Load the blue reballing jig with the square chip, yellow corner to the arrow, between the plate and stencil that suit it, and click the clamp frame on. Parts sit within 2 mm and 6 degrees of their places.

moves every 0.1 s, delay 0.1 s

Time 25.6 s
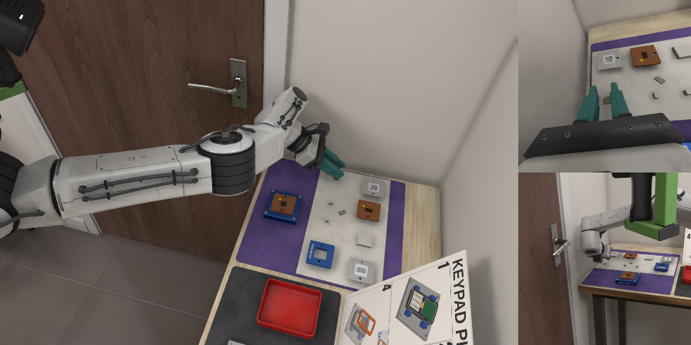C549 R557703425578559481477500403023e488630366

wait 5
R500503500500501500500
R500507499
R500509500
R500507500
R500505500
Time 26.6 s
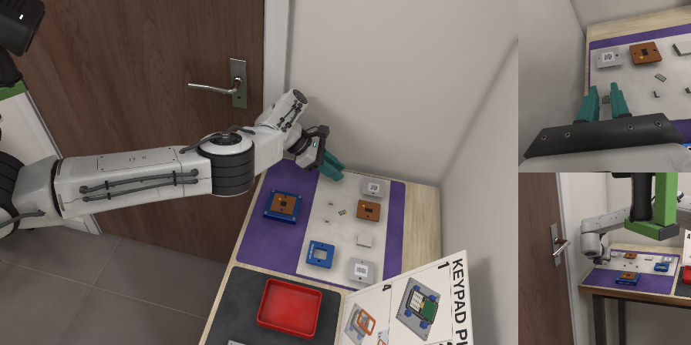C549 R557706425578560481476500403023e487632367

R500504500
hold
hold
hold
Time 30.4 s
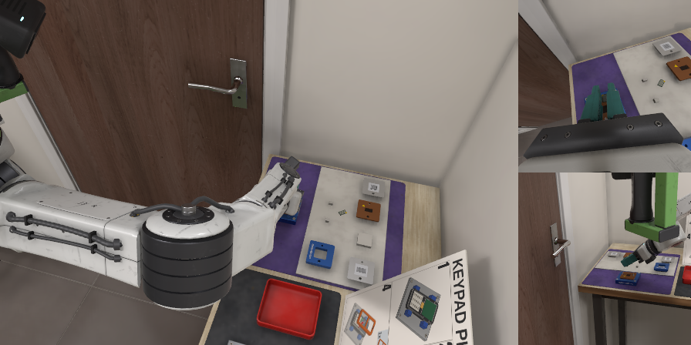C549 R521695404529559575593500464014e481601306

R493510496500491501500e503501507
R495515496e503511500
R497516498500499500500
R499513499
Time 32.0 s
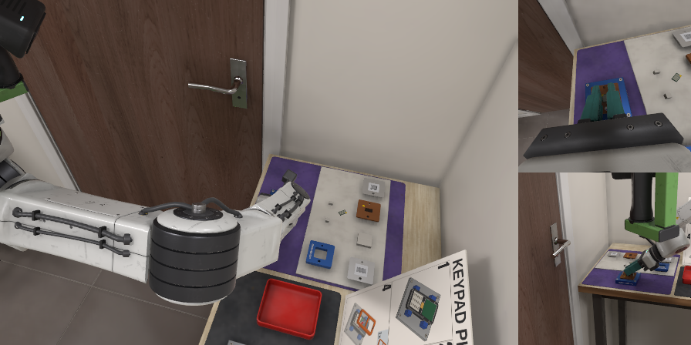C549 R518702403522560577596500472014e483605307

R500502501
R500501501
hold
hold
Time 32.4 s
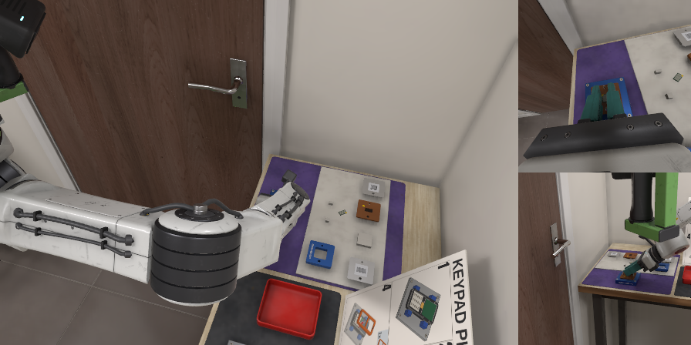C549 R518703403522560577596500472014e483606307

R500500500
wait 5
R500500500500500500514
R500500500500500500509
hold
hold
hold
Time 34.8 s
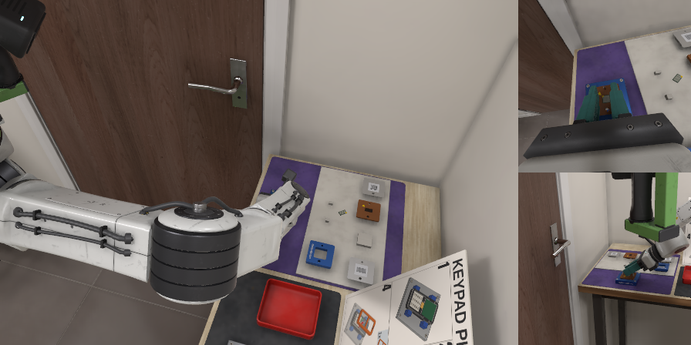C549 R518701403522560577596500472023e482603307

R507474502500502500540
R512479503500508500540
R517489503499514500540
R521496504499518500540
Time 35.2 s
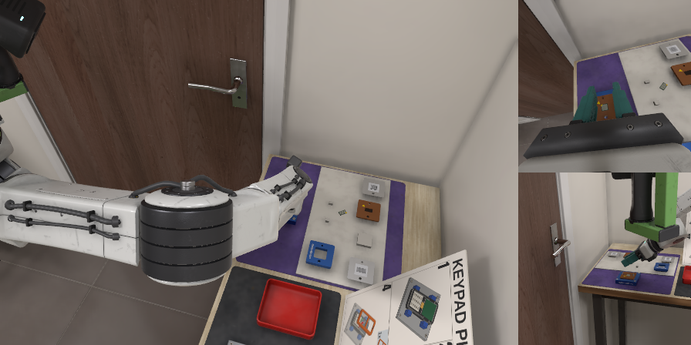C549 R523693404531560574592500462039e481598308

R524499505499519500500
R526501505499518501500
R526500505499518501500
R526500505499519500500e506526504
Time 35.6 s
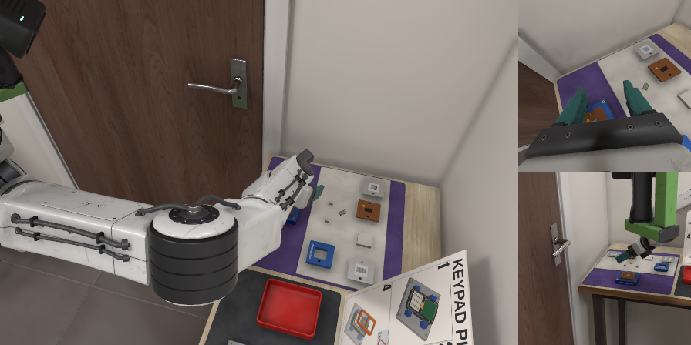C549 R534693406548562562579500438070e483607307

R526500505499519500500e507522510
R526500506500518501500
R526500505500519501500
R525501505499519500500
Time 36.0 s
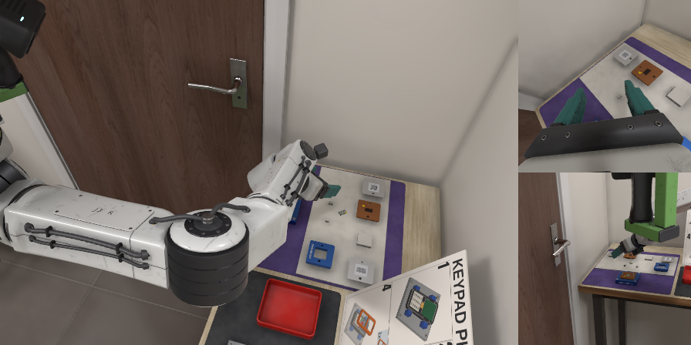C549 R546693408563563546558501419070e486615312

R525500505499519500500
R525500505499519501500e507509528
R525500505499518501500e507507531
R525500505500518500500e507507533
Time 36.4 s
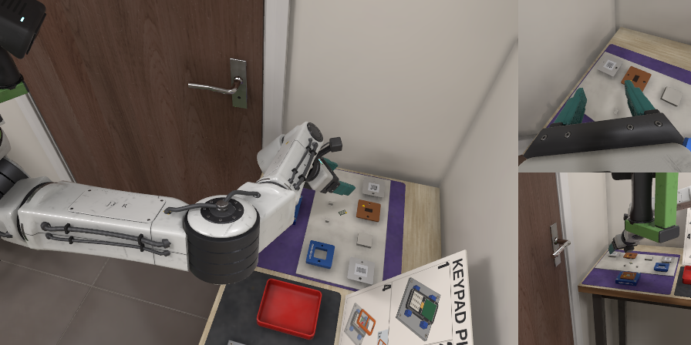C549 R557693411572564526534500406070e489620324

R525500504500519500500
R525500505500519501500
R525500505500518501500
R525500505500518501500
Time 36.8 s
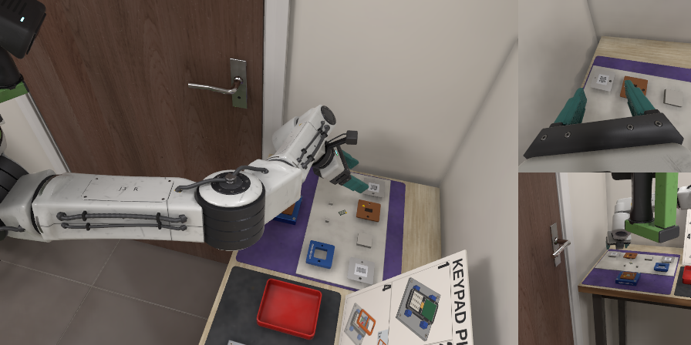C549 R568694412575565505506501400070e491624339

R524500505500518501500
R521502504500518501500
R519504503500517500500
R515510503500512500500
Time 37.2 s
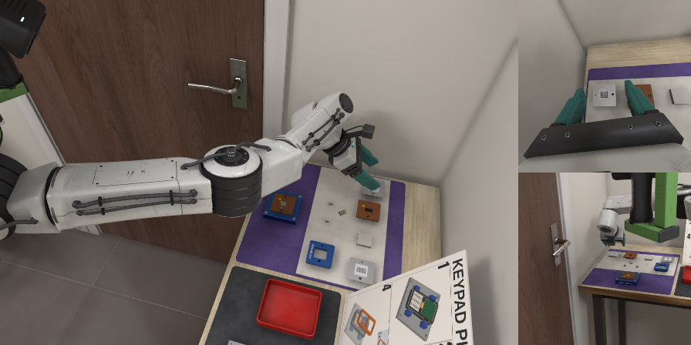C549 R577695414573567485480500402070e490629358

R512516503500507500500
R507516501
R502511501
R500505499
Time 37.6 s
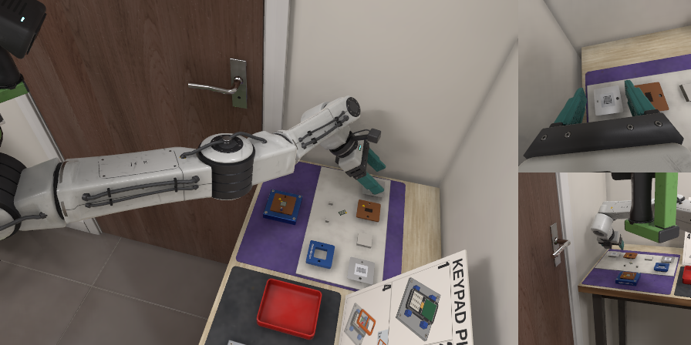C549 R581701415572567480473500404070e487634367

R500502500
hold
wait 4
R500501500
R500504500
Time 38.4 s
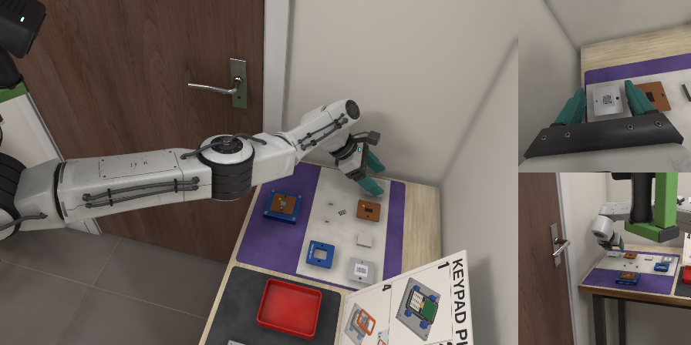C549 R581702415572567481474500404070e487635367

R499507500
R499508500
R500507500
R500506500
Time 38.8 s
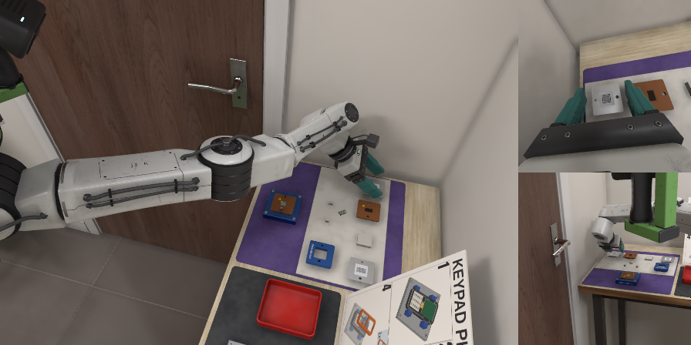C549 R580705415572567481474501404070e486637368

hold
R500500499499501500500
R500499499499501500481
R499500500500500500500
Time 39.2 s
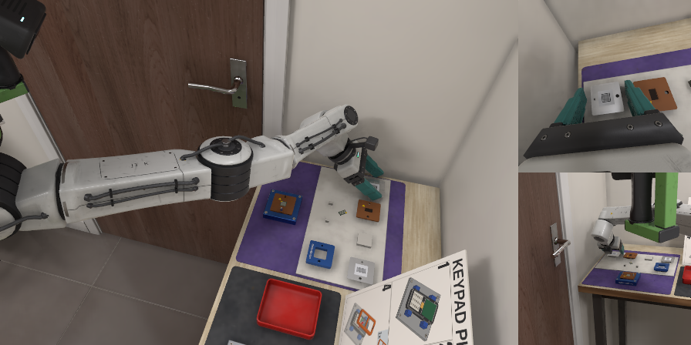C549 R581706415572567480473500404070e486637369

hold
hold
hold
hold
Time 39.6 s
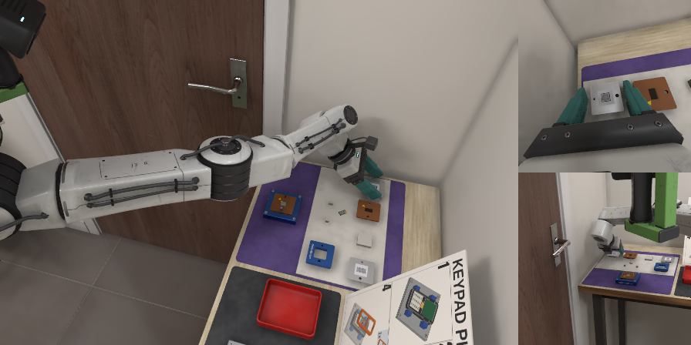C549 R580706415572567480473500404056e486637369

hold
hold
R500499500500500500494
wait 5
R500495499
R499488499
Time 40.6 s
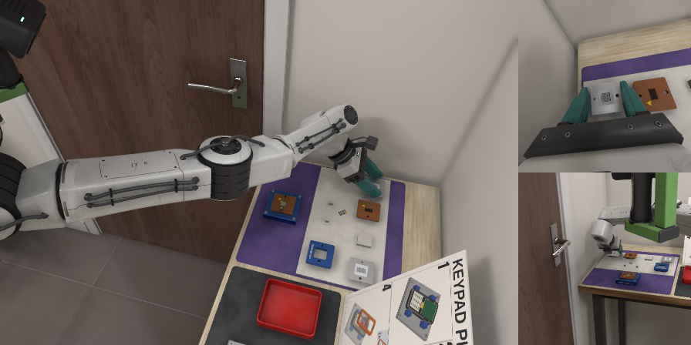C549 R580705415572567480473500404055e486637368

R496478499
R490473499
R475478495e508470475
R459489491e508470470
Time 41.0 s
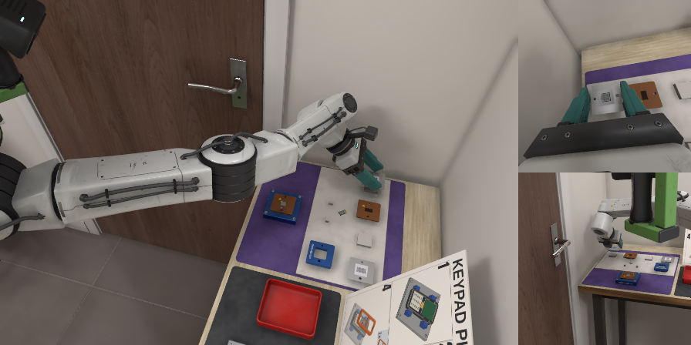C549 R575696414572567480474500404055e489628361

R449496487
R446500486
R446499487500501501500
R446500488
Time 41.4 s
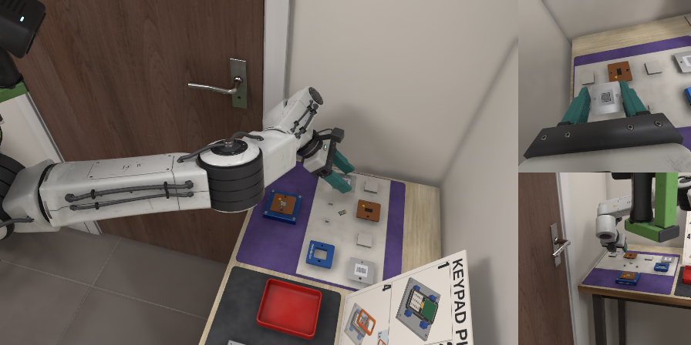C549 R553695409572567481474501404055e491619348

R447500488
R447499488
R449500488
R453501489499502500500
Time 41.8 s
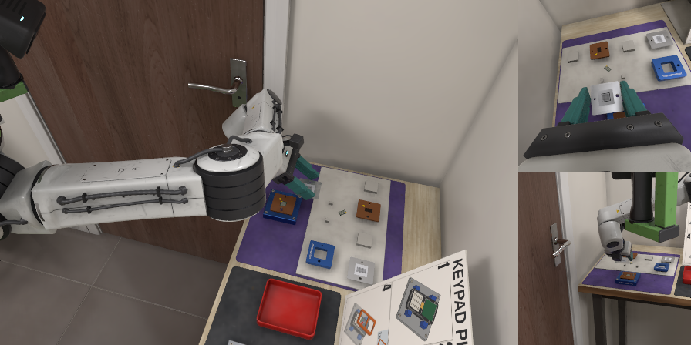C549 R530694403572567481473500404055e491615342

R463505492
R473509495
R485511497
R494511499
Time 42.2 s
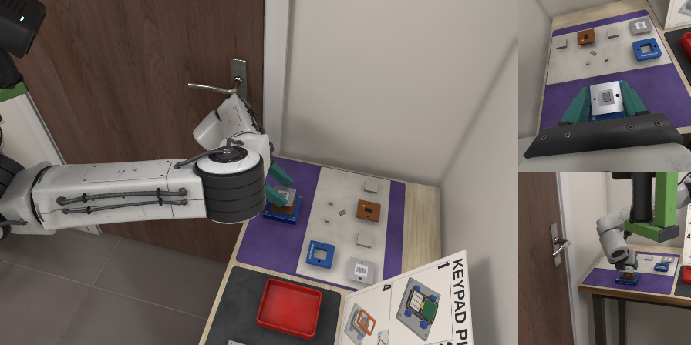C549 R518697401572567479472500404055e491617342

R499507500
hold
R500500500
hold
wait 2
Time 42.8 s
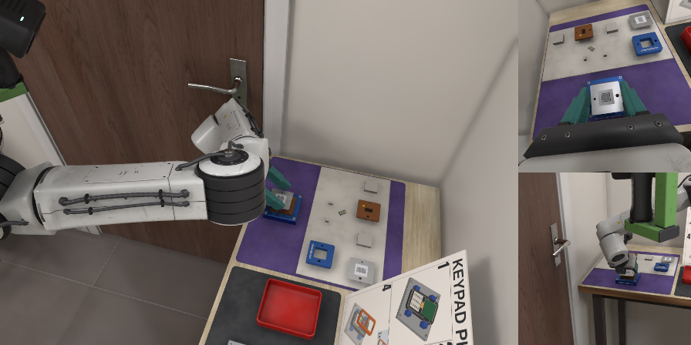C549 R518699401571567479472500404055e491619343

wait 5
R501500500
R502500499
R503501499
R504501499
R504502499
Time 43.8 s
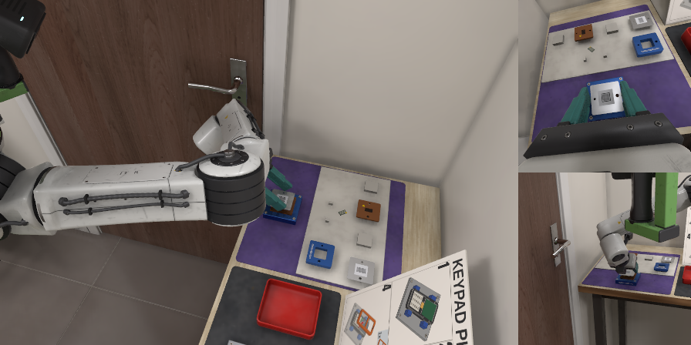C549 R519700400571567479472500404055e491619342

R502503499
R501504500
R500505500
R500505500
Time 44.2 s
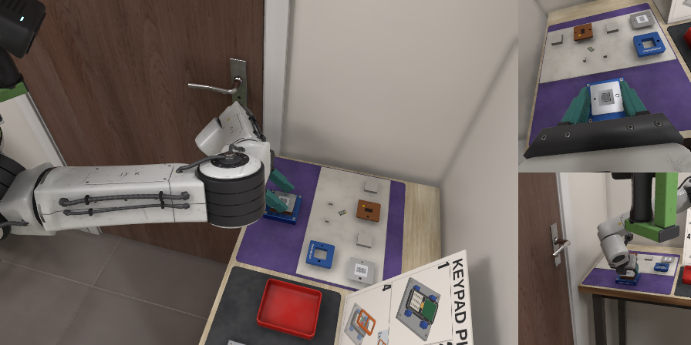C549 R520702400571567479472500404055e491620342

R500504500
R500503500
hold
hold
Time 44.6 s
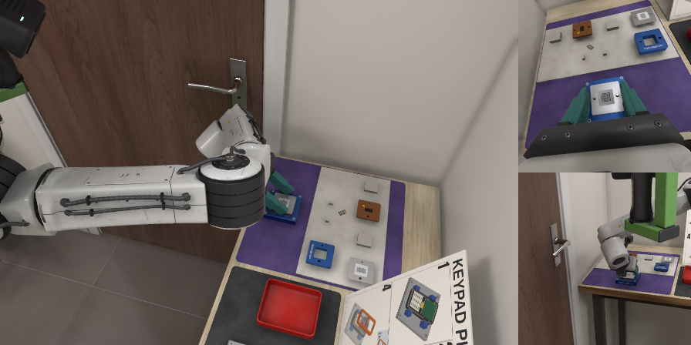C549 R520703400571567479472500404055e491621343

hold
R500499500501500500514
R500499500501500500513
hold
hold
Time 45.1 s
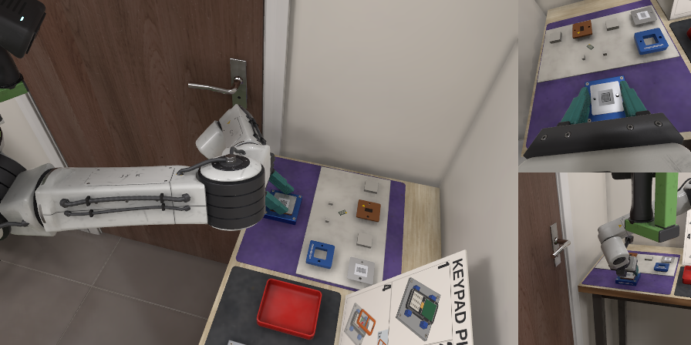C549 R520703400571567479472501404061e491621342

hold
hold
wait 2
R500495500
R500489499e500490501
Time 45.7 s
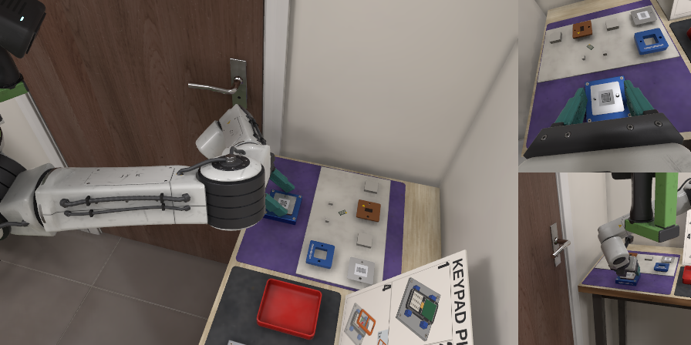C549 R520702400571567479472501404068e491621342

R501480497
R504474493500499500504
R512479478499500499500
R520489464499500497500
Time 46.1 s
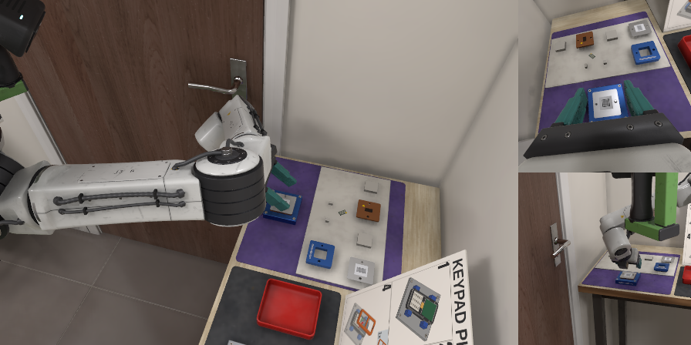C549 R522694396572566479472500404068e491613337

R523497457499500497500
R524499455499500497500
R524501455499500497500
R524502457499500497500e491492468
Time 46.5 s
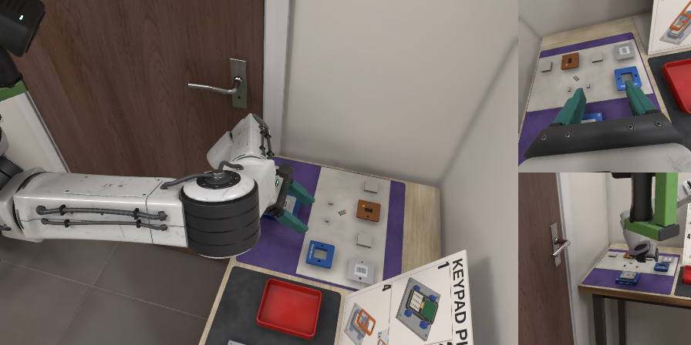C549 R532693377575563478472500404072e488609321

R520506464499500497500e493496477
R515510473
R508511484
R503511493
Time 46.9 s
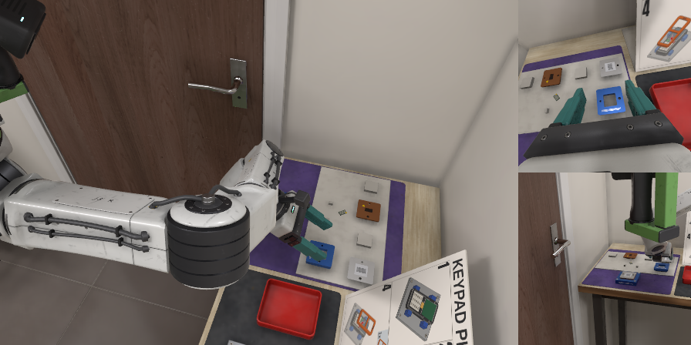C549 R539697365576561478472500404072e486610313

R500506499
hold
hold
hold
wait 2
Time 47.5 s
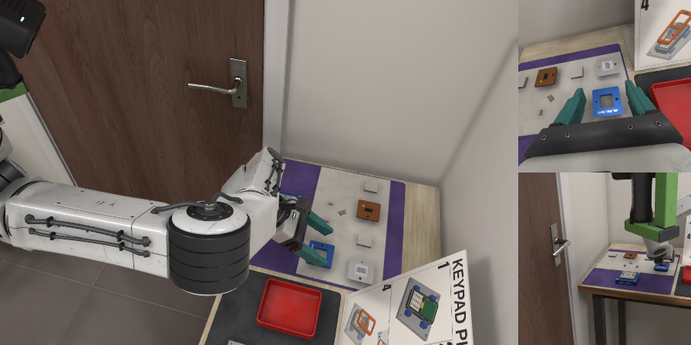C549 R539698364576561478472500404072e486611313

hold
R500504500500500499500
R500508500
R500511501
R500511500
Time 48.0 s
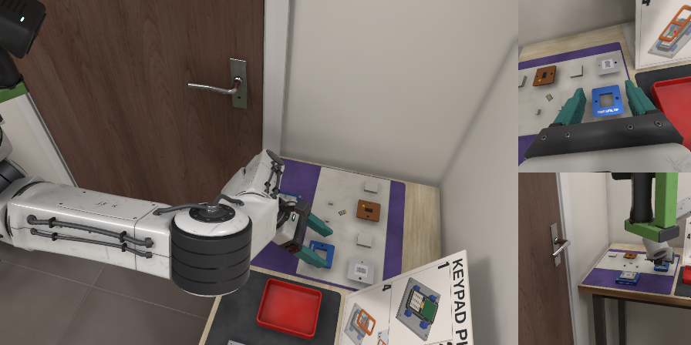C549 R539701364577560478472500404072e486613313

R500510500
R500507500
R500504500
hold
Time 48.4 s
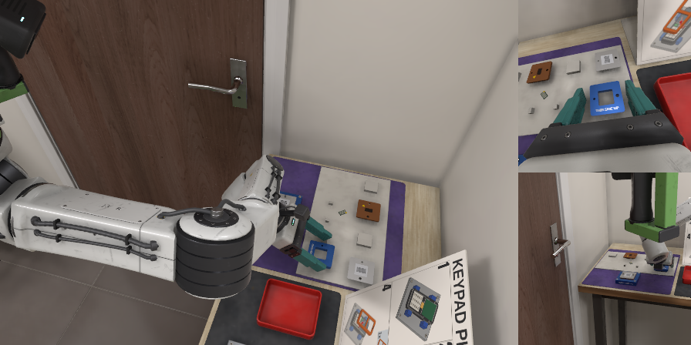C549 R539705364577560478472500404072e487616314

hold
R499500500500500500479
hold
R500500500
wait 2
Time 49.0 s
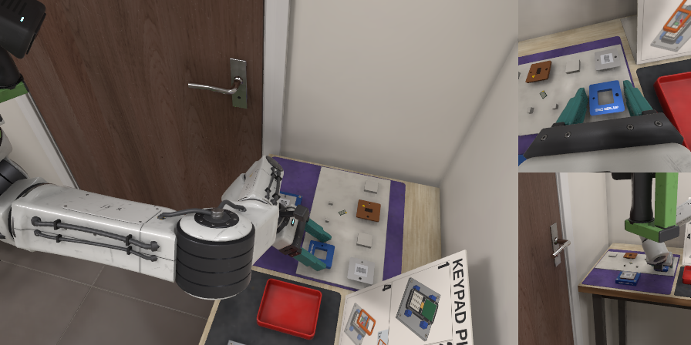C549 R539705364577560478472500404058e487616314

hold
hold
hold
R500494500500500500490
R499488501
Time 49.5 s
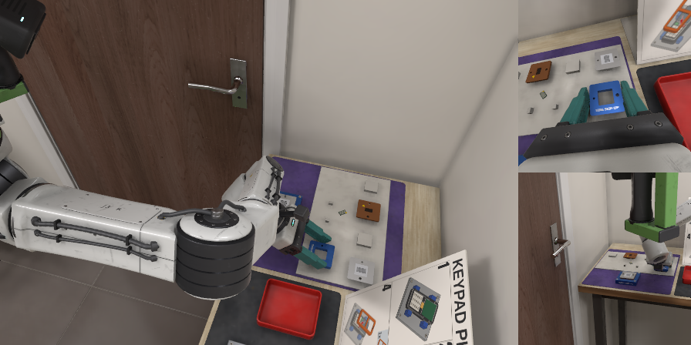C549 R539704365577560478472500404057e487616314

R497479504
R494474510e500482507
R485480524e504488520
R477490538
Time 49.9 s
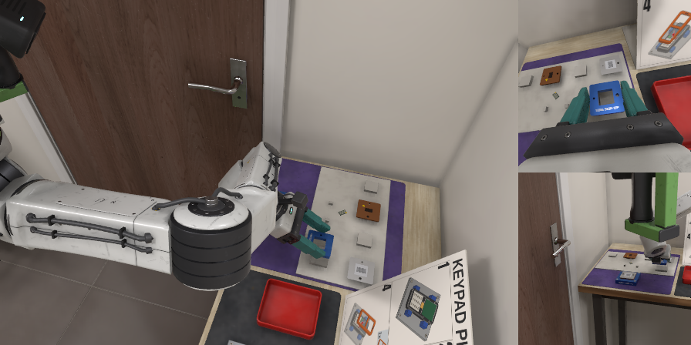C549 R536695370577560478472500404057e487610317

R472497545
R471498546
R472499544
R475500541e504509541
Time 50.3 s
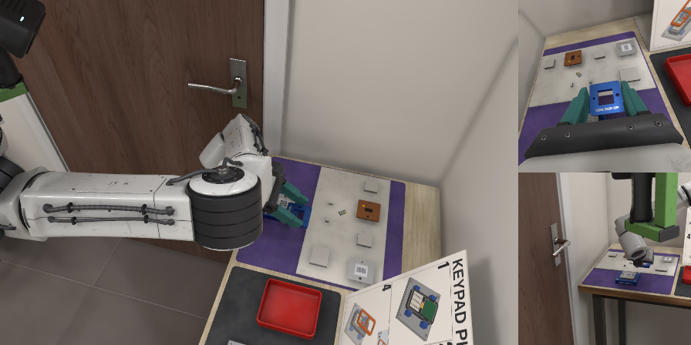C549 R524694389577560478472500404057e490614333

R480503534
R484506525
R491509514
R496510506
